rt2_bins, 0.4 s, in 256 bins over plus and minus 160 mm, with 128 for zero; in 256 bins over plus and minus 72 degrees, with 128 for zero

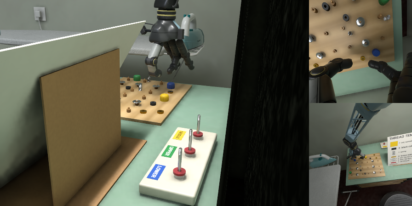R 655 385 832, 0 -1 -100, 41 91 -1, 41, tips 0 -33 158, 30 125 157, 0 31 161, -30 123 158. Camera 843 -566 1077, -21 92 -34, 97 23 2

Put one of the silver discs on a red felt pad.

0 106 150 110 128 128 124 186 128 128 128 128 128 128 128 128 128 128 128 128
